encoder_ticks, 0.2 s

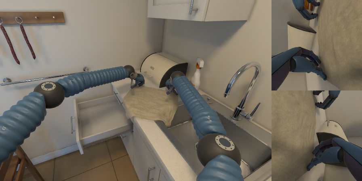R joints 99 11 -86 36 75 -45 -28, 1159 -134 927, 41 -33 -85, 68 73 4, 37, tips 14 15 144, 23 67 141, 6 68 142, -11 68 137. L joints 108 14 -114 42 95 -36 -21, 1148 171 927, 40 35 -85, -71 70 -5, 37, tips 15 -15 144, 23 -68 142, 6 -67 142, -11 -68 137. Torso joints 245. Camera 241 -167 1457, 80 31 -51, 36 -93 0
3175,2175,1071,2456,2902,1537,1726,37,14,15,144,23,67,141,6,68,142,-11,68,137,3281,2211,751,2530,3124,1641,1814,37,15,-15,144,23,-68,142,6,-67,142,-11,-68,137,245

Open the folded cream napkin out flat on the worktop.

3173,2172,1070,2449,2904,1535,1721,34,15,18,144,24,65,143,6,65,142,-11,66,137,3279,2209,752,2526,3126,1638,1810,35,15,-17,144,23,-67,142,6,-65,142,-11,-66,137,244
